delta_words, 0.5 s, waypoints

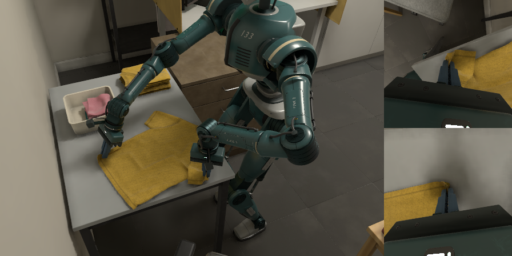R -339 971 900, -36 90 -25, -58 -1 81, 4. L 51 950 791, 0 100 0, -98 0 22, 3. Base. Camera 988, 0 68 73, 100 0 0

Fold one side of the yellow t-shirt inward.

R left 2 up 9 away 17 tipaway 1 cw 3 tipright 1 close 2 L left 1 up 1 near 2 tipaway 0 close 1 B500500500
